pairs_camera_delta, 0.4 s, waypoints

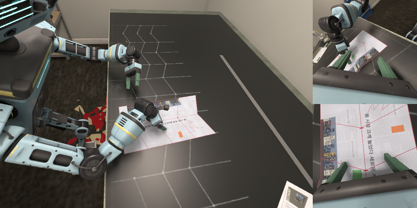R 25 94 829, 39 39 84, 35 78 -52, 110. L -141 -109 837, 0 99 -16, -70 11 70, 80. Camera 738, 9 -59 -81

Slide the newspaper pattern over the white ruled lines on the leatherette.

R: position x=+17 y=+71 z=-41 rotation rx=-0.1 ry=+1.0 rz=+1.1 grip=+1 | L: position x=+1 y=+0 z=+0 rotation rx=+0.0 ry=+0.1 rz=+0.1
